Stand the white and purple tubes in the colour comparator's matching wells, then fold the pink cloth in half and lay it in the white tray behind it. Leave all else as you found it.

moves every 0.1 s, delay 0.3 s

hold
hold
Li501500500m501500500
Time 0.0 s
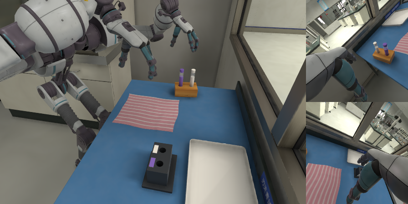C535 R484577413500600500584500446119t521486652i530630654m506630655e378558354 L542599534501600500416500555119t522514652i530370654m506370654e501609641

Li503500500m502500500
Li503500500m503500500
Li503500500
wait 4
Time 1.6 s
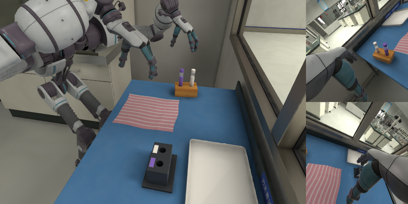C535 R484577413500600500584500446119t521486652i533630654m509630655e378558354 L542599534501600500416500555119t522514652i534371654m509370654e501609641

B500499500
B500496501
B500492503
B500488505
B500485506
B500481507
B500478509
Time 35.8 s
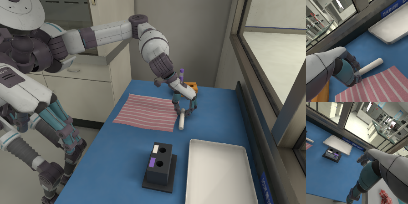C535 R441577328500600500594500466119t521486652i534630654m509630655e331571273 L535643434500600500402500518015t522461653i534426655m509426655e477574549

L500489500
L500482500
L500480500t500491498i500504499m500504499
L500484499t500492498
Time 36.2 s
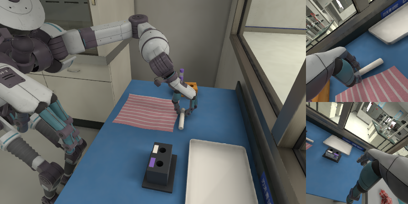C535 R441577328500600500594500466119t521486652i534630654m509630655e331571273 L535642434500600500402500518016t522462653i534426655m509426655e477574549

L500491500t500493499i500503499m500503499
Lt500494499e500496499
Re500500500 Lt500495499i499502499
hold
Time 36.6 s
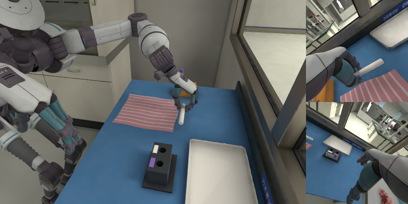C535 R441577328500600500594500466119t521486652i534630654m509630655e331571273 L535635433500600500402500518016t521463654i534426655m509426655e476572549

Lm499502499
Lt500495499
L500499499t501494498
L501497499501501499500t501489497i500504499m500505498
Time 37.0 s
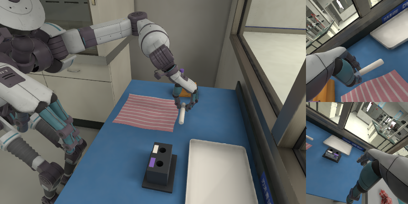C535 R441577328500600500594500466119t521486652i534630654m509630655e331571273 L535634434500600500402500518017t521463654i534426655m509426655e476570549

L501494498502502497500t502483496i499507498m500508497
L501489496503504494500t502481494i499509497m500509496
L501483492504507492500
L501477488506509490500
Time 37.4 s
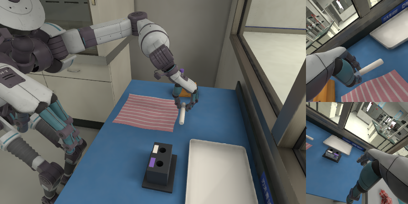C535 R441577328500600500594500466119t521486652i534630654m509630655e331571273 L535634433501600501402500519016t522462653i534426655m509426655e476570549

L500474485507511488500t501482495i498509497
L499473482508512486500e503484488
L498474480508512486500e503482487
L496474478508512486500
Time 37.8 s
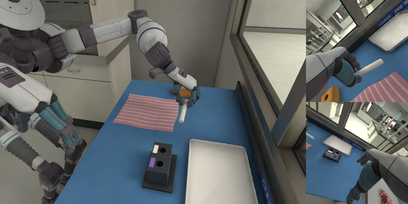C535 R441577328500600500594500466119t521486652i534630654m509630655e331571273 L536626430513599507405511529015t522462653i534426655m510426654e477568547

L494477477508512487500
L493478475508513486500
L492479475508512486500
L491480474508512486500e503485482
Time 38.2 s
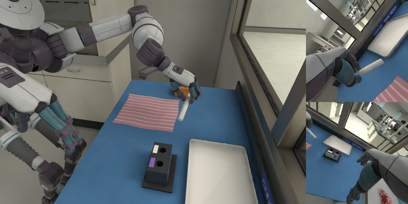C535 R441577328500600500594500466119t521486652i534630654m509630655e331571273 L536615422534593515415524547015t522462653i534426655m510426654e478561541

L490481473508512486500e503485481
L488484472508512487500e503487481
L487485471508512487500e503488480
L486487471508513487500e503490481
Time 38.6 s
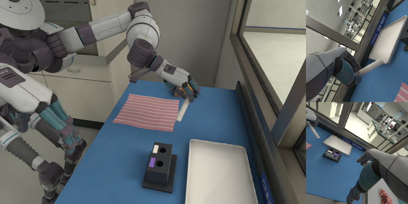C535 R441577328500600500594500466119t521486652i534630654m509630655e331571273 L534606411555582518431532564015t522462653i534426655m510426654e480556534

L486488471508513486500e503491481
L485489472508512486500e502489479
L484492472508512486500e502491480
L483493471508513486500e502493481
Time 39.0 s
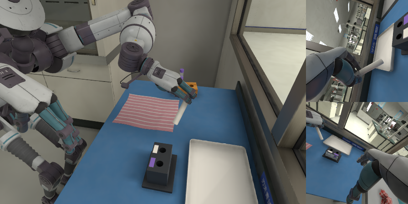C535 R441577328500600500594500466119t521486652i534630654m509630655e331571273 L529599399572568516450535579015t522462653i534426655m510426654e482551526

L483495472508513487500e501492481
L482497474508512487500e501493480
L482499475508512486500e501494481
L482500476508512486500e501495483
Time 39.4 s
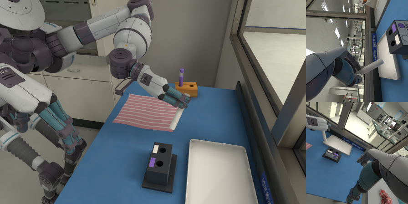C535 R441577328500600500594500466119t521486652i534630654m509630655e331571273 L523595387586550509472532590015t522462653i534426655m510426654e483547517

L482502477508513487500e501498485
L482504478508513487500e501498487
L483506480508512487500e501498487
L483508482508512487500e503505491
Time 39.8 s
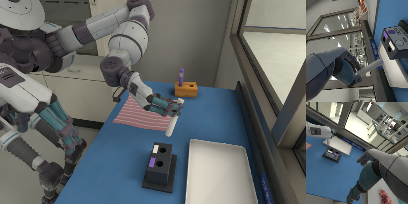C535 R441577328500600500594500466119t521486652i534630654m509630655e331571273 L516594376595532499493524597015t522462653i534426655m510426654e483544509

L483509483507512487500e507517497
L486510487506511488500e506517498
L490508492505509490500e503508500
L493505495504506494500e501503500
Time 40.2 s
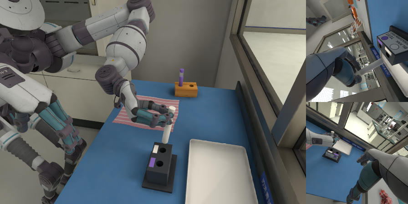C535 R441577328500600500594500466119t521486652i534630654m509630655e331571273 L509596367598515485514511598015t522462653i534426655m510426654e484544504

L496503497503504496500e500501500
L498502498
hold
hold
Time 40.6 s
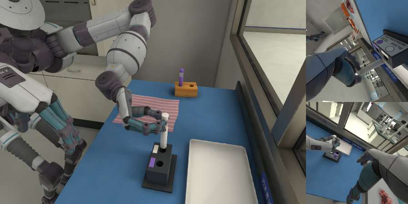C535 R441577328500600500594500466119t521486652i534630654m509630655e331571273 L505598363597504475525502597015t522462653i534426655m510426654e486549503

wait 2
L500502500
L500505499
L500506499
L500506499
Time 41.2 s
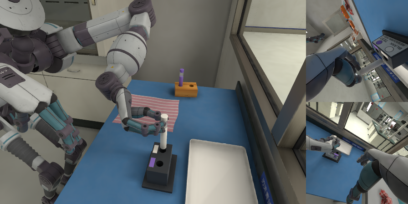C535 R441577328500600500594500466119t521486652i534630654m509630655e331571273 L505598362596503474526501596015t522462653i534426655m510426654e486549503

L500506500
L500506500
L500505500
L500505500
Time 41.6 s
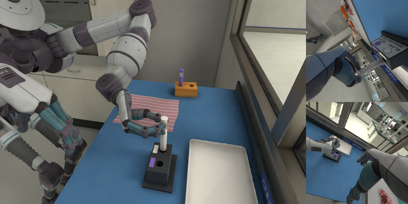C535 R441577328500600500594500466119t521486652i534630654m509630655e331571273 L505600362596503474526501596015t522462653i534426655m510426654e486550502

L500506500e501502499
L500506500e501502499
L500506500e501502499
L500506500
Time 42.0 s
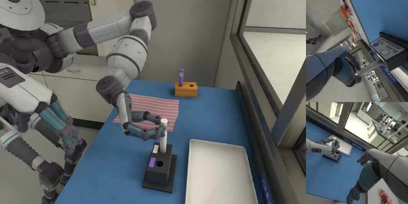C535 R441577328500600500594500466119t521486652i534630654m509630655e331571273 L505603362596503474526501596015t522462653i534426655m510426654e487552502

L500506500
L500506500
L500505500
L500505500
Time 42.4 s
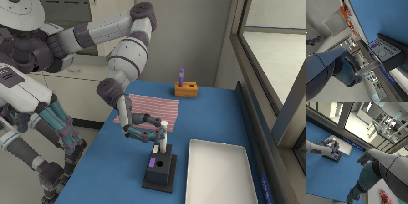C535 R441577328500600500594500466119t521486652i534630654m509630655e331571273 L505605362596503474526501596015t522462653i534426655m510426654e487554501

L500505500
L500506500
L500506500
L500506500
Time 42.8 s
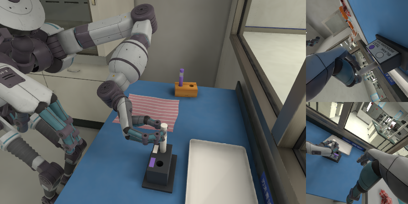C535 R441577328500600500594500466119t521486652i534630654m509630655e331571273 L505607362596503474526501597015t522462653i534426655m510426654e488556501

L500505500e501501500
L500505500e500500497
L500505500
L500507500
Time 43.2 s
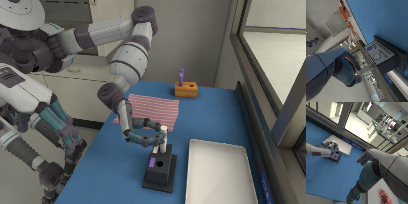C535 R441577328500600500594500466119t521486652i534630654m509630655e331571273 L505610362596503474526501596015t522462653i534426655m510426654e488558501

L500506500
L500506500
L500506500
L500506500
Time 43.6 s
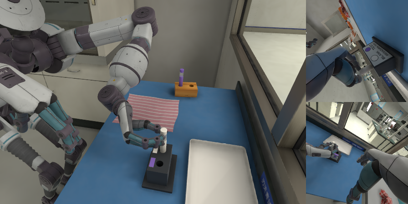C535 R441577328500600500594500466119t521486652i534630654m509630655e331572273 L505612362596503474526501596015t522462653i534426655m510426654e489559500

L500506500
L500506500
L500506500
L500505500
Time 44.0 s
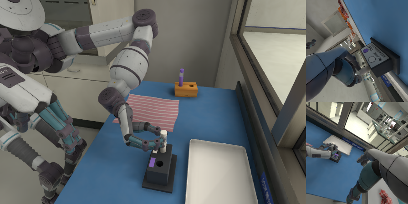C535 R441577328500600500594500466119t521486652i534630654m509630655e331571273 L505615362596503474526501597015t522462653i534426655m510426654e489561500

L500505500e500500498
L500506500
L499506500
L500507500
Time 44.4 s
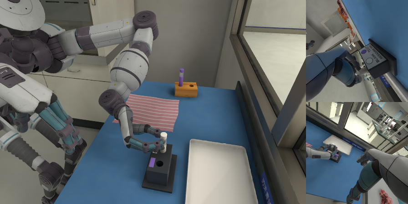C535 R441577328500600500594500466119t521486652i534630654m509630655e331571273 L505617362596503474526501597015t522462653i534426655m510426654e490563499

L501500500
L501499500t503481495i499508498m499509496
hold
R500499500
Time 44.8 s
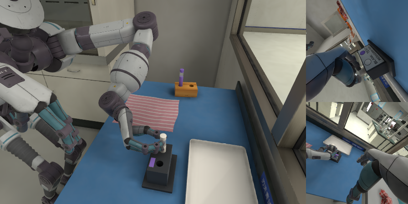C535 R440577328500600500594500466119t521486652i534630654m509630655e331571273 L505619362596503474526501597015t520462653i533426655m510426654e490564498

hold
hold
Lt502488497i499505499m499506498
Lt500497500i500501500m500502500
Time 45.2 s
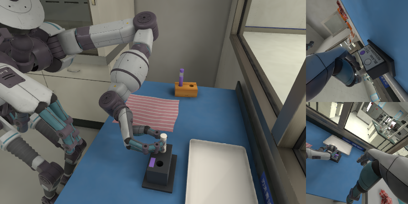C535 R441577328500600500594500466119t521486652i534630654m509630655e331571273 L505618362596503474526501597015t521462654i534426655m509426654e490563499

Lt500501500i500499500m500499500
hold
Lt500500499m500499499
Lt500501500i500499500m500499500
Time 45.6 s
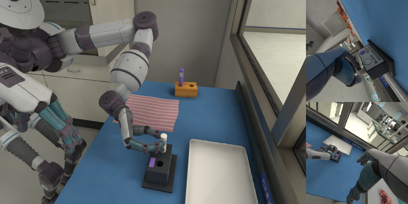C535 R441577328500600500594500466119t521486652i534630654m509630655e331571273 L505618362596503474526501597017t521463654i534426655m509425655e490563499

Lt500503500i500496500m500496500
Lt500506500i500490499m500493500
Lt501508499i500489499m500490499
Lt501509500i500489500m500489500
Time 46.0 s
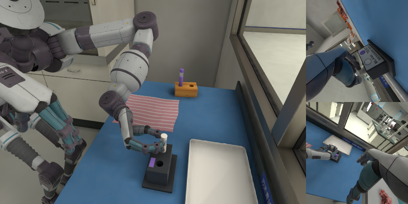C535 R441577328500600500594500466119t521486652i534630654m509630655e331571273 L505618362596503474526501597020t521464654i534424655m509424655e490563499

Lt501506500
Lt500503500
Li500499500
hold
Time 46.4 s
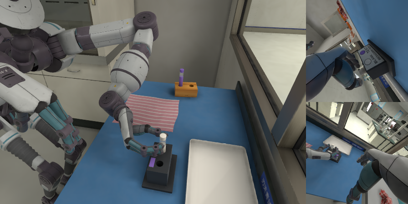C535 R441577328500600500594500466119t521486652i534630654m509630655e331571273 L505618362596503474526501597041t521473653i534412655m509412654e490563499

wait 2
L499499501
L498498501
L496495502
L494491503
L491486506500500501500
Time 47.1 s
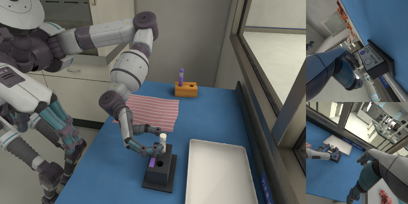C535 R441577328500600500594500466119t521486652i534630654m509630655e331571273 L505618362596503474526501597044t521475653i534410655m509410655e490563499

L490481511499499503500e496484510
L490478517498497505500e495482514
L493474524496493509500e495484521
L496475531495491513500e493484527
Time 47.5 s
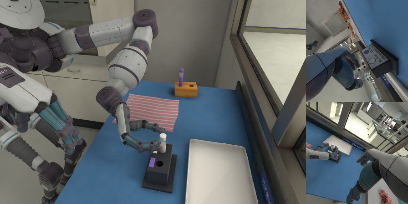C535 R441577328500600500594500466119t521486652i534630654m509630655e331571273 L502614364596504474526501596044t521475653i534410655m509410655e489561501

L502475538495490515500
L506478541495490516500
L510481543494489516500e488491545
L513484544494489516500e485491545
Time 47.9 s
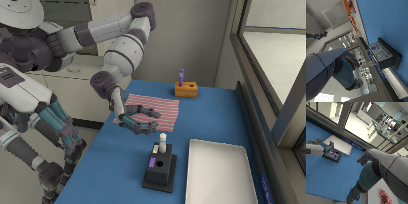C535 R441577328500600500594500467119t521486652i534630654m509630655e331570273 L499604375597517482516510598044t521475653i534410655m509410655e487554509

L515487544495489516500e484494548
L517489544495490516500e482499547
L517491544494490516500e483511548
L518492545495489516500e484519546
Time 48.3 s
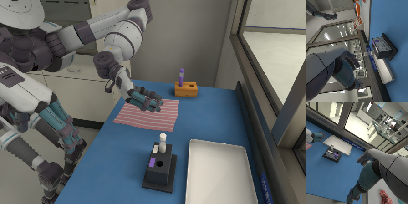C535 R441577328500600500594500467119t521486652i534630654m509630655e331571273 L503598394592538494499520598044t521475653i534410655m509410655e481550527

L519494545495489516500e481513542
L521495544495490515500e478507541
L520496543494490515500e478510538
L521497544494490516500e480520535
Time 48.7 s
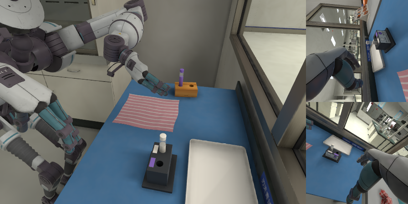C535 R441577328500600500594500466119t521486652i534630654m509630655e331571273 L509595413582558502479526594044t521475653i534410655m509410655e474554547

L521499545495489516500e480518534
L522500545495489516500e479512530
L522500544495490516500e479508526
L521501544495490516500e479509526
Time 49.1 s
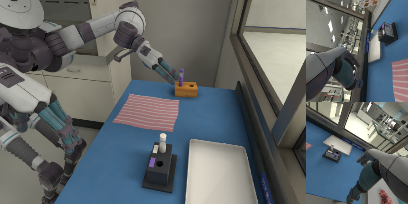C535 R441577328500600500594500466119t521486652i534630654m509630655e331571273 L516594431566575507460527588044t521475653i534410655m509410655e464559564

L521502544494490515500e479508524
L521504545494489515500
L521505545495489516500
L520507545495490516500
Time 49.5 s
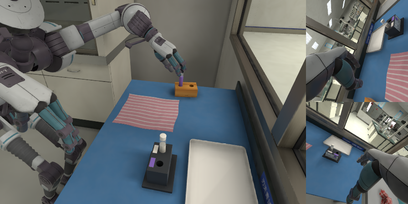C535 R441577328500600500594500466119t521486652i534630654m509630655e331570273 L524595450546588509443523579044t521475653i534410655m509410655e455564575

L519508543495490516500
L517508540495490516500
L514508532495490515500e494502505
L511506525496491513500e496499503
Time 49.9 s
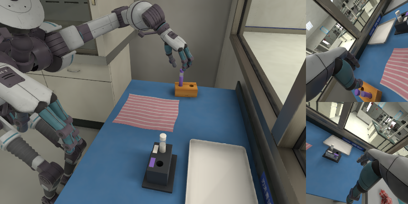C535 R441577328500600500594500466119t521486652i534630654m509630655e331570273 L531598469525597506428514568044t521475653i534410655m509410655e448568583

L507504517497493510500
L504503510498496506500
hold
hold
